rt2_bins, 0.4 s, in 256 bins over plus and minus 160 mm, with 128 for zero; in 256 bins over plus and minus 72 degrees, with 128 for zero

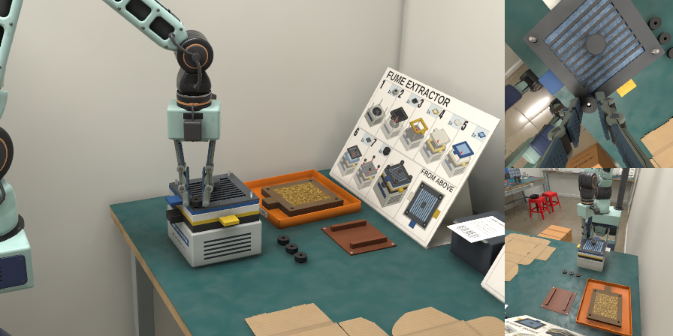R 427 -4 153, 1 1 -100, 92 -40 0, 23. Base. Camera -48 -1366 806, 37 85 -38, 92 -39 1

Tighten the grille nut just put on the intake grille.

0 128 128 128 128 128 128 172 128 128 128
